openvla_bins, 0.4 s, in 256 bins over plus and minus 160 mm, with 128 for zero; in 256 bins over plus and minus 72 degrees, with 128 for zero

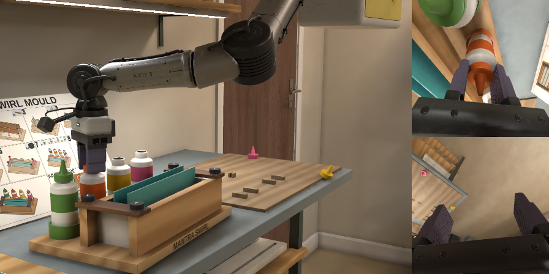R 505 -479 2019, 0 99 16, 92 -6 38, 94. L -236 58 1137, 0 99 16, -54 -13 83, 35. Base. Camera 388, 0 -99 -16

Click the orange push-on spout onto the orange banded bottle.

128 128 128 128 128 128 255 128 120 126 128 128 128 70 128 128 128
